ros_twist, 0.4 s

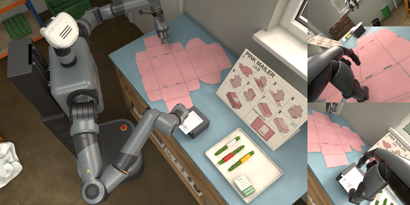R 441 -253 196, 3 9 -100, 72 68 9, 36, tips 17 10 120, 27 81 118, 6 44 75, -13 40 67. L 518 337 92, 3 -21 -98, -15 97 -21, 36, tips 17 -10 120, 27 -81 118, 6 -43 75, -13 -40 66. Base. Camera 279 -788 1288, 6 51 -86, 97 -24 -7

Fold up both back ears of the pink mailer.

right_twist: {linear: {x: 0.082, y: 0.247, z: -0.069}, angular: {x: 0.09, y: -0.08, z: 0.76}}
right_gripper: {position: 0.028}
right_thumb: {thumb_x: 0.002, thumb_y: 0.023, thumb_z: 0.004}
right_index: {index_x: -0.001, index_y: -0.026, index_z: -0.006}
right_middle: {middle_x: 0.000, middle_y: 0.000, middle_z: -0.010}
right_ring: {ring_x: 0.000, ring_y: 0.000, ring_z: -0.009}
left_twist: {linear: {x: 0.027, y: 0.001, z: -0.027}, angular: {x: 0.00, y: 0.00, z: 0.00}}
left_gripper: {position: 0.027}
left_thumb: {thumb_x: 0.003, thumb_y: -0.024, thumb_z: 0.004}
left_index: {index_x: -0.001, index_y: 0.028, index_z: -0.006}
left_middle: {middle_x: 0.000, middle_y: -0.002, middle_z: -0.008}
left_ring: {ring_x: 0.000, ring_y: 0.000, ring_z: -0.009}
cmd_vel: {linear: {x: 0.000, y: 0.000}, angular: {z: 0.000}}
